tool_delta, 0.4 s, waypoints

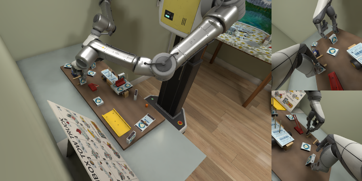R -241 592 868, -2 100 -2, -62 -3 -79, 29, tips 13 20 134, 16 83 135, 7 47 80, -11 43 71. L -262 607 701, -4 100 3, 69 5 -73, 0, tips 16 -38 134, 17 -61 136, 7 -47 74, -11 -44 65. Base. Camera 1535, 5 70 71, 100 -7 0

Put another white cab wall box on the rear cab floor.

R500500500500500500500t500500500i500499500m500500500r500500500 L529537442500501502499t502482494i503516493m500500496r500499496 B500500500
